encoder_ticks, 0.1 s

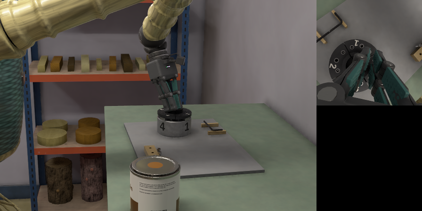R joints 113 11 63 110 93 84 -30, 640 57 104, 22 -36 -91, -84 -54 1, 9. Torso joints 777. Base. Camera 300 -1291 517, 21 94 -29, 98 -21 2
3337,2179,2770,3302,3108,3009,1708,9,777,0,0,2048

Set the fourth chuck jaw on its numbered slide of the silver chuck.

3336,2179,2769,3302,3107,3009,1708,25,777,0,0,2048
